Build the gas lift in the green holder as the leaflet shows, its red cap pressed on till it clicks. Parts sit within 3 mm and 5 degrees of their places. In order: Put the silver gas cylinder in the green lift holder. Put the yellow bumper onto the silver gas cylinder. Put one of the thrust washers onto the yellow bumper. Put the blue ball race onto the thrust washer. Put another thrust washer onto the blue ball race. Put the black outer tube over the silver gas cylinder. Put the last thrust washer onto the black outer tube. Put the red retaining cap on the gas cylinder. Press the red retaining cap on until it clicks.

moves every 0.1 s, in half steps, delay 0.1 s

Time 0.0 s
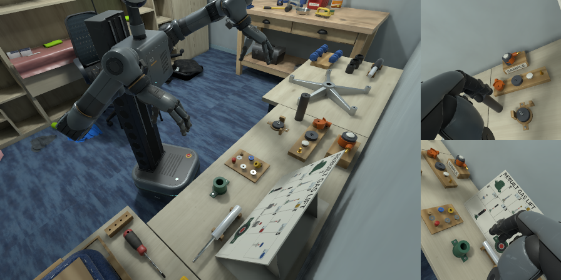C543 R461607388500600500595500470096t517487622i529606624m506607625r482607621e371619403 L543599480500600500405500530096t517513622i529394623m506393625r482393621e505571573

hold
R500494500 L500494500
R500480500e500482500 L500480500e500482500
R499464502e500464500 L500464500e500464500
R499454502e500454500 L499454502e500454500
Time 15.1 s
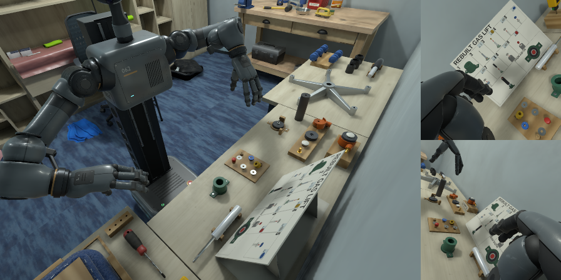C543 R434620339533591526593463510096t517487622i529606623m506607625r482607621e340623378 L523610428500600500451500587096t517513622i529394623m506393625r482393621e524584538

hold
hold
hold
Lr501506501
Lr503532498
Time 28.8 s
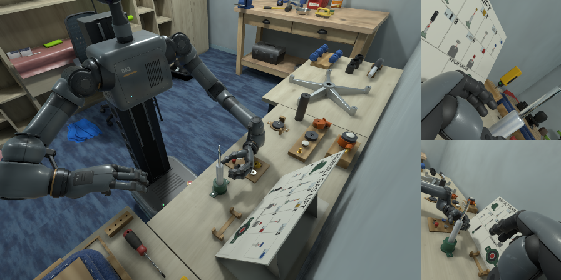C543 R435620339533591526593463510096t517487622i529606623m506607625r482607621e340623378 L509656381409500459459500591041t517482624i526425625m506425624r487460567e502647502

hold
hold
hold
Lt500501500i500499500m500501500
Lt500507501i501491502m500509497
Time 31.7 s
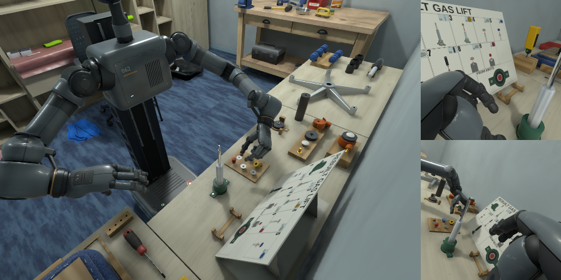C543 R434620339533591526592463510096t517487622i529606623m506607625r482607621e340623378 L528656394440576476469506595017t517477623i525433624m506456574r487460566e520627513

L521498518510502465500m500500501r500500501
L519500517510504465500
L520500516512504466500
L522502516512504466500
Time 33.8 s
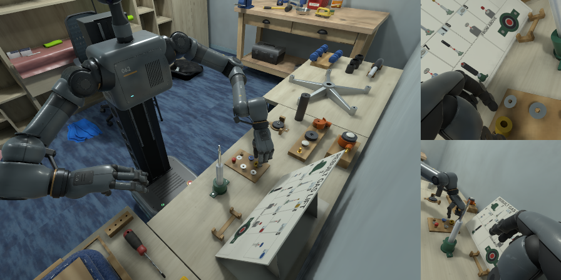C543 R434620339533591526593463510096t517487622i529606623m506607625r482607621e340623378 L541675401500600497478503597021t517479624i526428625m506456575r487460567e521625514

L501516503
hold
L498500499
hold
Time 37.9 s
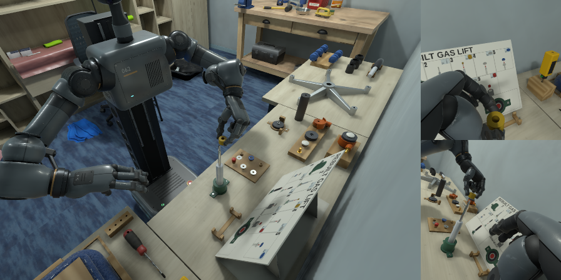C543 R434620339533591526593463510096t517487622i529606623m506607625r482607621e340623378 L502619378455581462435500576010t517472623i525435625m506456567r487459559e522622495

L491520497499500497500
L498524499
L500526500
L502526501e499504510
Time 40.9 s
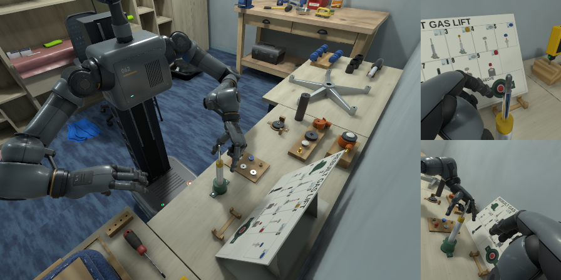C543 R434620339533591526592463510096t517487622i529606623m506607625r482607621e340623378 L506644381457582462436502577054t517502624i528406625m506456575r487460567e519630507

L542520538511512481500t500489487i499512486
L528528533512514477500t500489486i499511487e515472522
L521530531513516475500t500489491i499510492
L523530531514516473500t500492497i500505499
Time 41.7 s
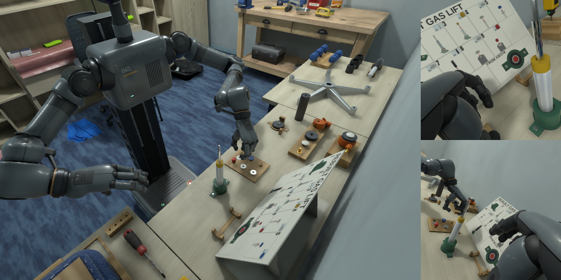C543 R434620339533591526592463510096t517487622i529606623m506607625r482607621e340623378 L521657396483598486455505589020t517479607i526429608m506456575r487460566e523621516

L521542531513514475500t500500501i500501500m500500499r500501500
L520550526512514477500t500498500i500502500r500500499
L511552517509508486500t500502501i500496502m500500501r500500501
L504546508504504495500
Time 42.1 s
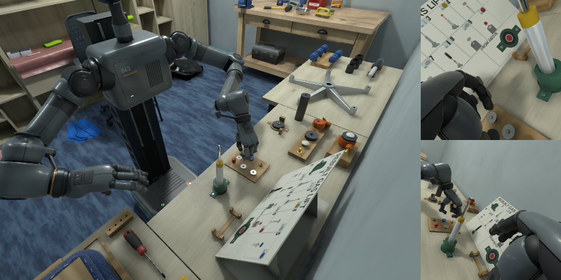C543 R434620339533591526592463510096t517487622i529606623m506607625r482607621e340623378 L525667403500600496466503594016t517476607i526433608m506456574r487460566e523621518

L501526503
L500508500
hold
hold
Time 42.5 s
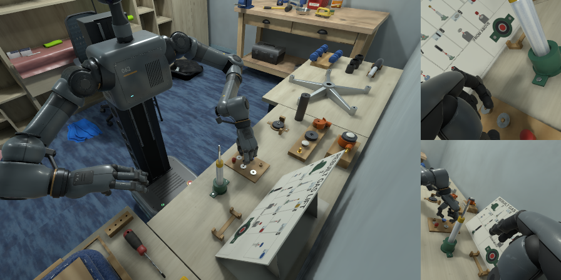C543 R434620339533591526592463510096t517487622i529606623m506607625r482607621e340623378 L525671403500600497467503594018t517478608i526430609m506456575r487460567e522622518

hold
L504512489
L505526479
L505532480
L503532491501498498500
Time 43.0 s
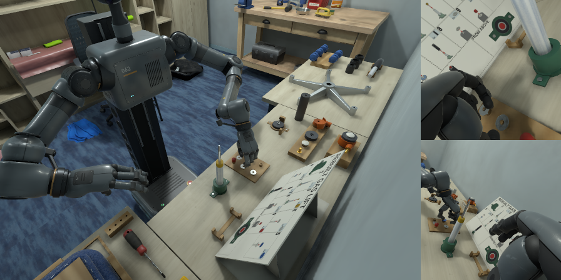C543 R434620339533591526593463510096t517487622i529606623m506607625r482607621e340623378 L526675400500600497467503594018t517478608i526430609m506456575r487460567e522625515

L501530498
L500524500498500499500
L499514502
L497506501
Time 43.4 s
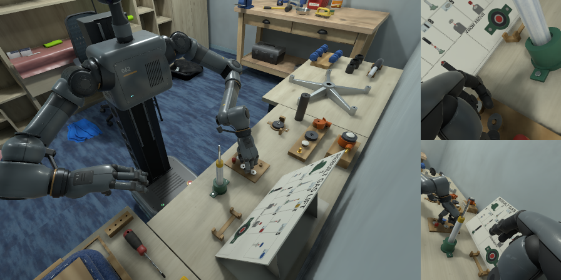C543 R434620339533591526593463510096t517487622i529606623m506607625r482607621e340623378 L527681400501600497466503594018t517478608i526430609m506456575r487460567e520627514

hold
L500500500
hold
hold
hold
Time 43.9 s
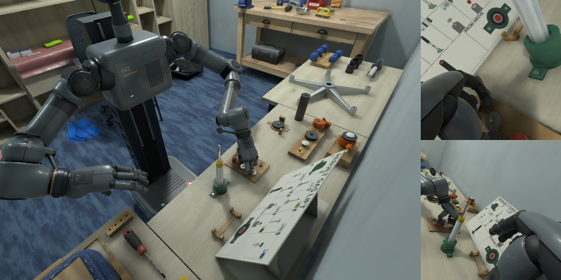C543 R434620339533591526593463510096t517487622i529606623m506607625r482607621e340623378 L526681400501600497466503594018t517478608i526430609m506456575r487460567e520627514

hold
L503500499
hold
L500500500
hold
L497500501t500495500i500505500
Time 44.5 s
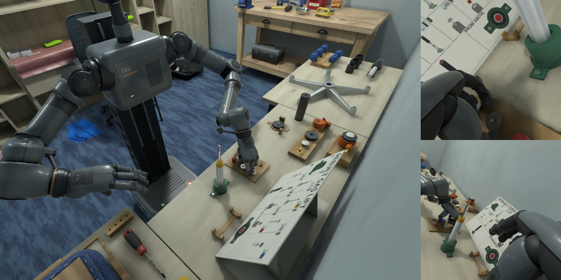C543 R434620339533591526592463510096t517487622i529606623m506607625r482607621e340623378 L527681400501600497466503594018t517478608i526430609m506456575r487460567e520627514

L497500503
L497500503i500505500
Lt500498500i500505500
L498498499i500505500
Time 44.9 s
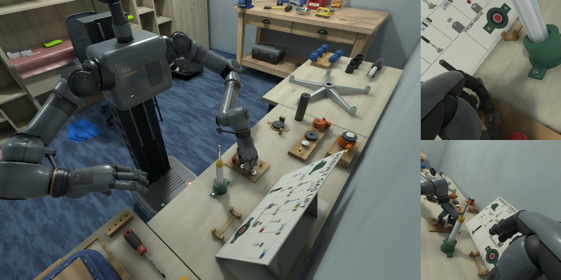C543 R434620339533591526592463510096t517487622i529606623m506607625r482607621e340623378 L526681400501600497466503594010t517473608i525436609m506456575r487460567e520627515

Lt500502500i500501500
Lt500500499i500501499m500500499r500500498
Lt501498498i500502498m500500497r500500497
Lt501496499i500504498r500500497
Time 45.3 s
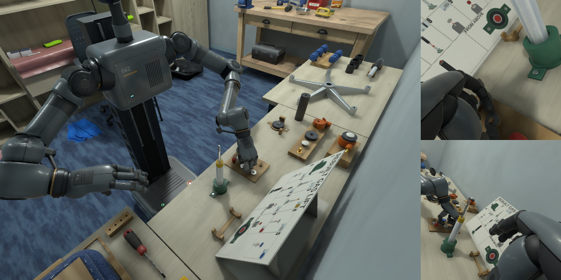C543 R434620339533591526592463510096t517487622i529606623m506607625r482607621e340623378 L526681400501600497466503594009t517473607i525438608m506456573r487460565e520627514

Lm500500497r500500497
L500492500m500500497r500500497
L500478500t500497499m500500497r500500497e508484501
L500456500i500504499m500500497r500500497
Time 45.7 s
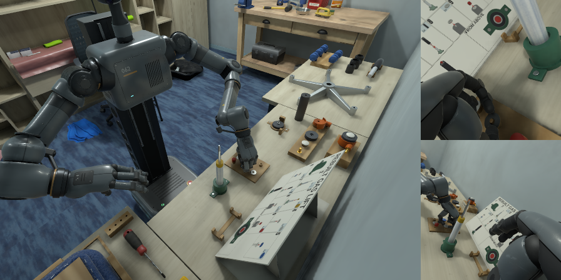C543 R434620339533591526593463510096t517487622i529606623m506607625r482607621e340623378 L526679400501600497466504594008t517472608i525438608m506456569r487460561e521626514

L498436499m500500497
L493418491500496500500
L483406483502490501500m500499498r500499499
L476400477502486501500
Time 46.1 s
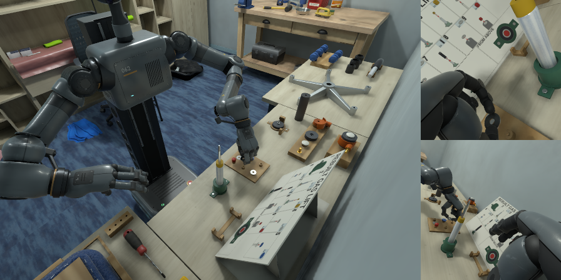C543 R434620339533591526593463510096t517487622i529606623m506607625r482607621e340623378 L524662398501600497463503593008t517472608i525439609m506456566r487460559e524620512

L475398474500486500500
L474398472500486500500m500500499r500499499
L473400474500484500500e511466445
L473402474501484498500e510462442
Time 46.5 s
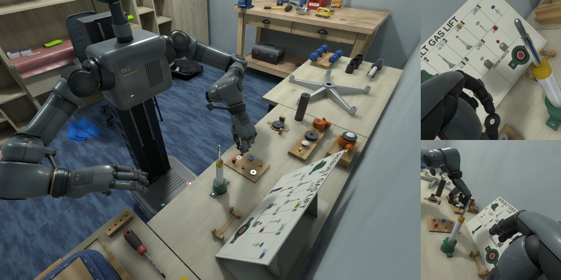C543 R434620339533591526593463510096t517487622i529606623m506607625r482607621e340623378 L519640392501600497452504588008t517472608i525438609m506455565r487458558e526615502

L472404471503486499500e506462436
L464418464502488501500e498466429
L456442457500490500500
L452468455
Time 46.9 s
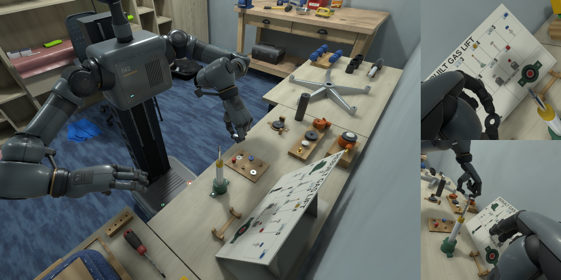C543 R434620339533591526593463510096t517487622i529606623m506607625r482607621e340623378 L511623385502600497444503583008t517472608i525438609m506455565r487458558e526607487

L457488459500498500500
L472498471
L488502487
hold
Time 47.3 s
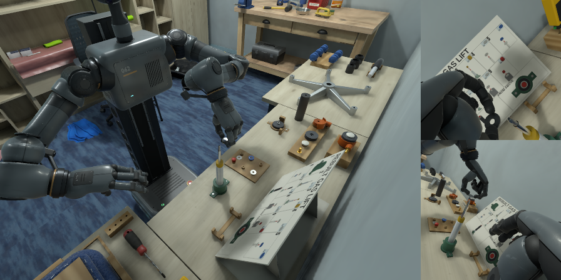C543 R434620338533591526593463510096t517487622i529606623m506607625r482607621e340623378 L505621378502600498443503582008t517472608i525438609m506455565r487458558e523606478

hold
hold
L494500498497500503500
L489502496495500509500
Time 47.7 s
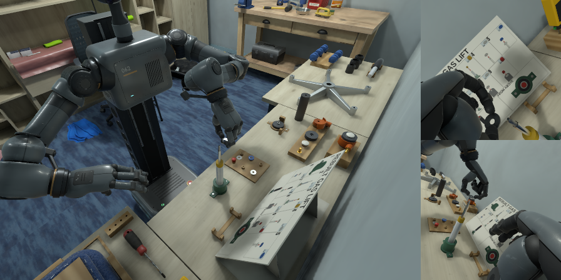C543 R434620339533591526592463510096t517487622i529606623m506607625r482607621e340623378 L504622378501600496443503582008t517472608i525438609m506455565r487458558e523607479

L487504495496500511500
L487504495496500511500
L487506495494500511500
L489508496495500509500
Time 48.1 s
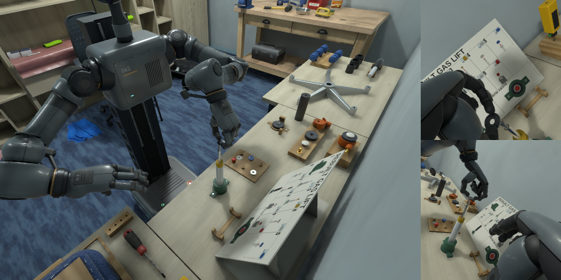C543 R434620339533591526592463510096t517487622i529606623m506607625r482607621e340623378 L501623377492599493443502582008t517472608i525438609m506455565r487458558e522609479

L494512498
L498516499499500502500
L500520500
L500520500
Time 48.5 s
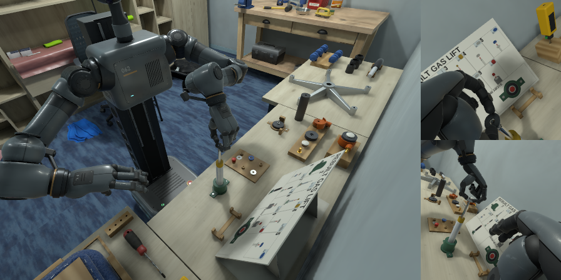C543 R434620339533591526592463510096t517487622i529606623m506607625r482607621e340623378 L500626376490599492443501582008t517472608i525438609m506455565r487458558e522612480

L500518500
L500518500
hold
hold
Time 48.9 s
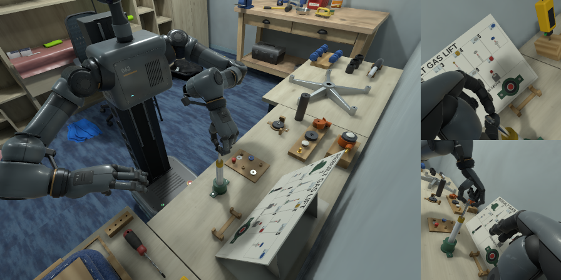C543 R434620339533591526592463510096t517487622i529606623m506607625r482607621e340623378 L500629376490599492443501582008t517472608i525438609m506455565r487458558e522613481

hold
L500502500t500499499i500502499
Lt500499500i500501500
Lt500501500i500499500
L503498503t500502500i500498500
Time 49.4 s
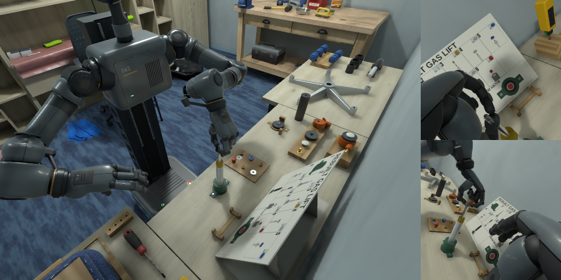C543 R434620339533591526592463510096t517487622i529606623m506607625r482607621e340623378 L500630376490599492443501582009t517472608i525438609m506455565r487458558e522613481

L518484509t500503500i500497500
L536474517t500506500i501492500m500501504r500501504
L550488533501502498500t500504500m500500506r500501505e519488541
L555512547501504496500m500500506r500501506
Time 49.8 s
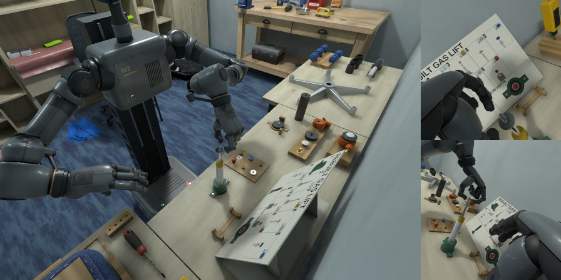C543 R434620339533591526592463510096t517487622i529606623m506607625r482607621e340623378 L507627380491599492444502583017t517477607i526431609m506456568r487459561e524612486

L553538555501506496500m500500506r500501505
L548558557501508496500
L545568558502508494500
L545570558502508494500m500500501
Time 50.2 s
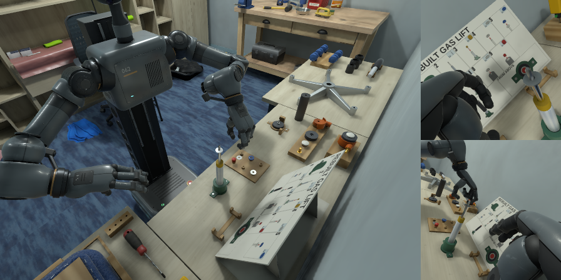C543 R434620339533591526592463510096t517487622i529606623m506607625r482607621e340623378 L518638393494600494448503585018t517478608i526430609m506456574r487460566e526615503

L545570558502508494500
L545568558502508494500
L543568558502508494500
L543570558502508494500
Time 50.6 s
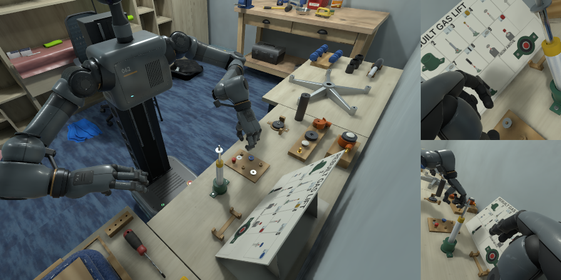C543 R434620339533591526592463510096t517487622i529606623m506607625r482607621e340623378 L528653405498600495454503589018t517478608i526430609m506456575r487460566e524618519

L539572552502508494500e488496557
L533572544501506496500
L520564526
L509552512
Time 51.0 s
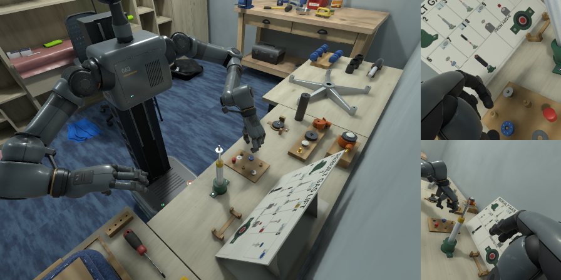C543 R434620339533591526592463510096t517487622i529606623m506607625r482607621e340623378 L535668415501600496458504591018t517478608i526430609m506456575r487460566e521618529

L501528503
L500508500
hold
hold
L505514487503502499500
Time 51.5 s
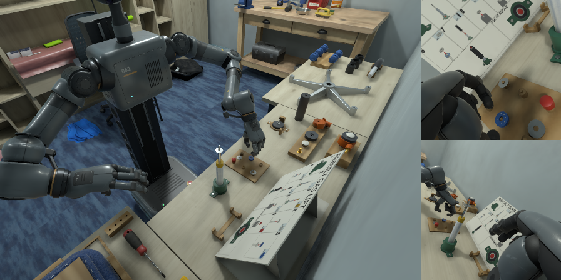C543 R434620339533591526592463510096t517487622i529606623m506607625r482607621e340623378 L535672415501600496458504591018t517478608i526430609m506456575r487460566e521620529

L509528475
L507534479
L503532491
L501530498
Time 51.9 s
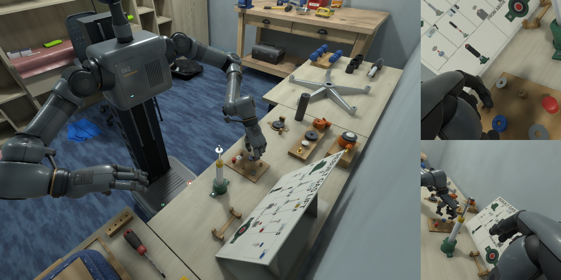C543 R434620338533591526593463510096t517487622i529606623m506607625r482607621e340623378 L536678411501600498459503591018t517478608i526430609m506456575r487460566e520624524

L500526500
L500516500
hold
hold
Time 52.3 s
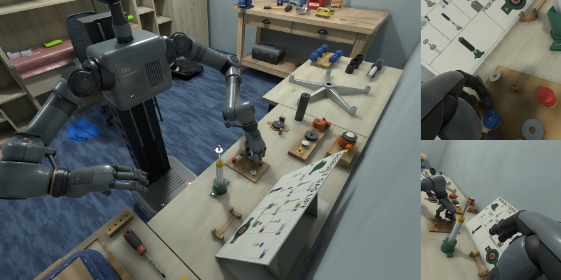C543 R434620339533591526593463510096t517487622i529606623m506607625r482607621e340623378 L536682411501600498459503591018t517478608i526430609m506456575r487460566e519626524

hold
hold
Lt501497500i500503500
Lt500495500i499505500
Li499505500
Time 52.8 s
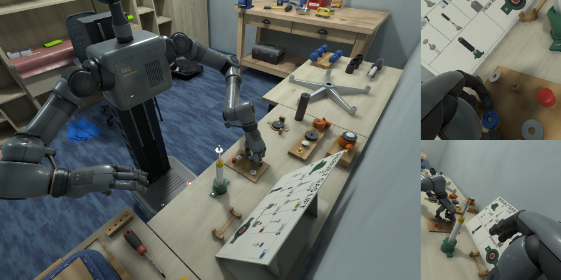C543 R434620339533591526593463510096t517487622i529606623m506607625r482607621e340623378 L536682411501600497459503591015t517475608i526432609m506456575r487460566e519626524

Li500504500
hold
Lt500502500
Lt501501499i500503498m500500499
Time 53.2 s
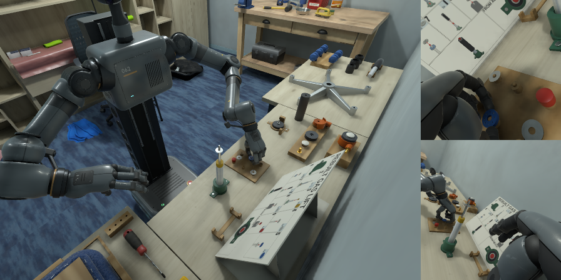C543 R434620339533591526592463510096t517487622i529606623m506607625r482607621e340623378 L536682411501600497459503591011t517473608i526436609m506456575r487460566e519625524

Lt501498499i500505498m500500497r500500498
L499498502t501494498i500506497r500500497
L499484502m500500497r500500497
L497468501t500494499i499505499m500500497r500500497
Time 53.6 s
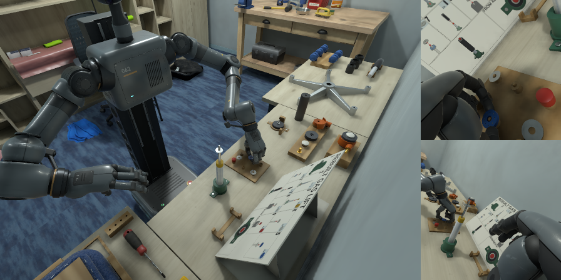C543 R434620339533591526593463510096t517487622i529606623m506607625r482607621e340623378 L536681411501600497459503591009t517473607i525438608m506456572r487460563e520625524

L498448499t501496499m500500497r500500497
L494432494500498500500i500504499m500500497r500500497
L481422483500496500500t501498499m500500497r500500497
L470414470500494500500t501499500i500503499m500500497r500499498e518476468
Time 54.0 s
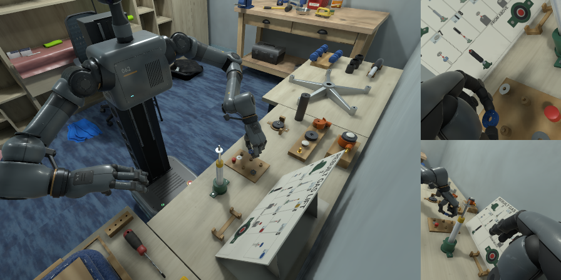C543 R434620339533591526593463510096t517487622i529606623m506607625r482607621e340623378 L534667409502600497457503590009t517472607i525438609m506456568r487460560e522621523

L463414461502492501500t501500500i500502499m500500499r500498499
L460414458502492501500m500500501r500499501
L458414457500492500500t500500499i500502499m500500503r500500503
L460416458500492500500i500501499m500500504r500501503
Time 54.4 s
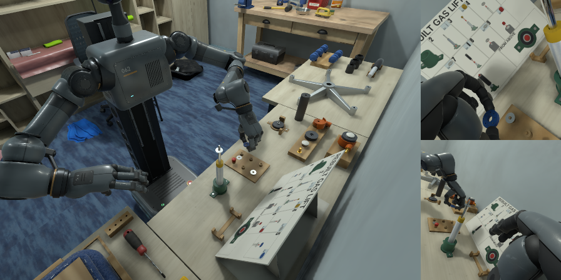C543 R434620339533591526593463510096t517487622i529606623m506607625r482607621e340623378 L526648401502600497452503588010t517473608i525437609m506456568r487459560e525617512

L460416458500492500500r500501503
L460416458500492500500m500500503
L458420457500492500500t500499500i500503499m500500501
L457428455502492501500t501498500i500504499m500500499r500499499
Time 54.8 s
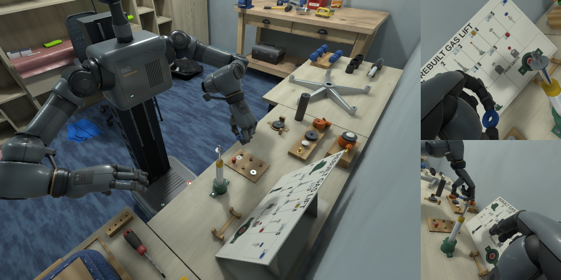C543 R434620339533591526593463510096t517487622i529606623m506607625r482607621e340623378 L517630391502600497446503584010t517473607i525437609m506456571r487460563e526612496

L452448451500494500500m500500497r500499498
L450468448501496498500m500500497
L457488455t500499499i500502499e486484444
L466496465
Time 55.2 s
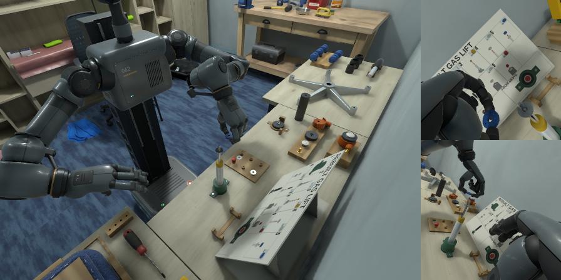C543 R434620339533591526593463510096t517487622i529606623m506607625r482607621e340623378 L507622381502600498443503582009t517473608i525438609m506456568r487459561e524608481

L481502483i500501499m500500501r500500501
L493502495t500500499m500500502
L500500500497500501500m500500503r500501502
hold
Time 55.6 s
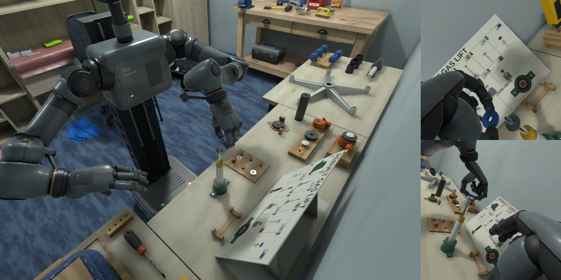C543 R434620339533591526593463510096t517487622i529606623m506607625r482607621e340623378 L504622378502600498443503582010t517473607i525437609m506456570r487459562e523608478

Lt501498500i500504499m500500501
L498500499t501496499i500505498m500500497r500499498
L487504495r500500497
L477510492t500497499i500504499m500500497r500500497
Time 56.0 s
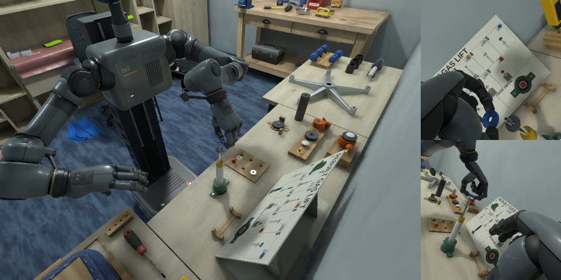C543 R434620339533591526593463510096t517487622i529606623m506607625r482607621e340623378 L503623378502600497443503582009t517472607i525438609m506456569r487459561e522608478

L481516493t500498499i500503499m500500497r500499498
L491520497t500499499m500500499
L496522499t501500500i500502499m500500501r500500501
L500520500m500500503r500501502
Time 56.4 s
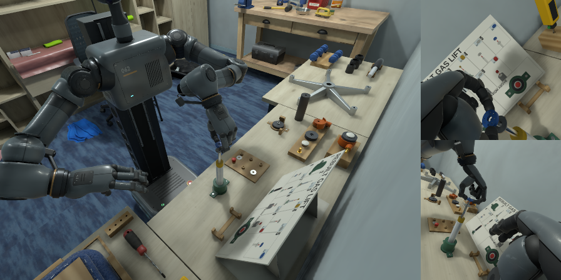C543 R434620339533591526592463510096t517487622i529606623m506607625r482607621e340623378 L501627377502600497443503582009t517472607i525438609m506456567r487458560e521610477

L500518500m500500503r500501503
L500518500m500500503r500500503
hold
Lm500500502r500500502
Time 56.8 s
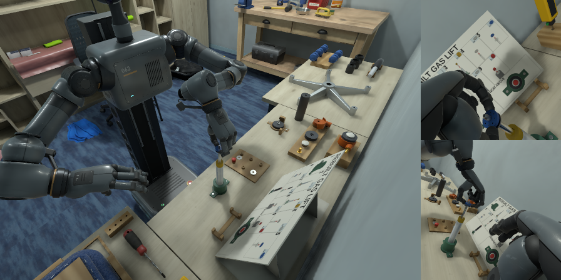C543 R434620339533591526592463510096t517487622i529606623m506607625r482607621e340623378 L501630377502600497443503582009t517473608i525437609m506456571r487459563e521611478

Li500502500m500500502
hold
L500502500t500500499i500501500
Lt499500500i500501499m500500499
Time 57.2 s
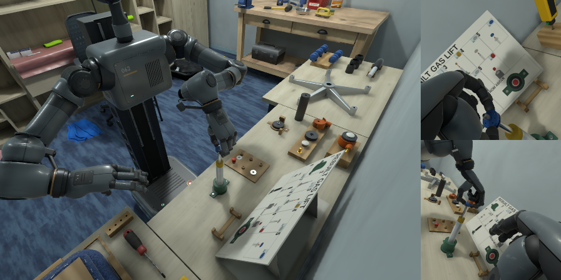C543 R434620339533591526592463510096t517487622i529606623m506607625r482607621e340623378 L501630377502600497443503582010t517473608i525437610m506456573r487459564e521612478

L500502500t500501500i500500499
Lt500501500i500499499
L503498503t500502500i500498500
L518486509t500503500i500497500
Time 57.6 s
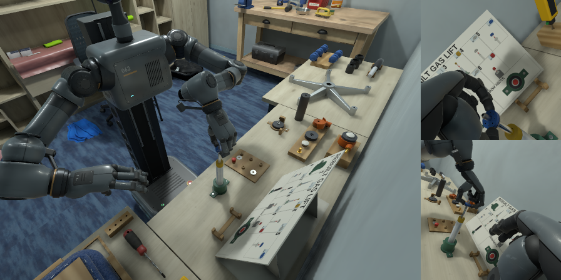C543 R434620339533591526592463510096t517487622i529606623m506607625r482607621e340623378 L501630377502600497443503582012t517474608i526436609m506456572r487459564e521612478

L536476517t501505500i501494500m500500501
L552492527500502500500t501502500m500500502r500500501
L563520533500506500500t500501500m500500502r500500502
L563550533500508500500m500500502e516512563
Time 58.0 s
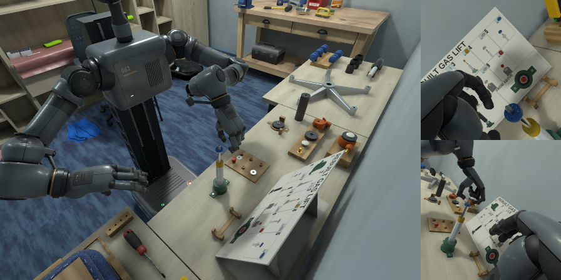C543 R434620339533591526592463510096t517487622i529606623m506607625r482607621e340623378 L511630382502600497445503583018t518478608i526430609m506456573r487459565e524612486

L557570531500510500500
L553578529500510500500m500500501
L553580531500510500500
L553582531500510500500
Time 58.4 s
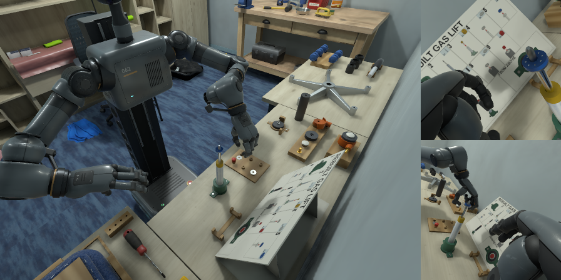C543 R434620339533591526592463510096t517487622i529606623m506607625r482607621e340623378 L523646388502600498452503587018t517478608i526430609m506456574r487459566e525616499

L553582529500510500500
L548582527498508499500
L539580522498506499500
L523568514500504500500
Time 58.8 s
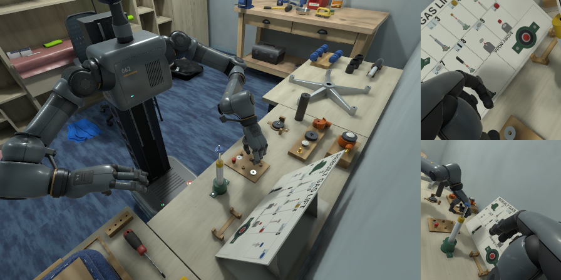C543 R434620339533591526592463510096t517487622i529606623m506607625r482607621e340623378 L533664394502600497457503590018t517478608i526430609m506456575r487459566e524621508

L509550505e495508507
L502528501e497504503
L502508501
hold
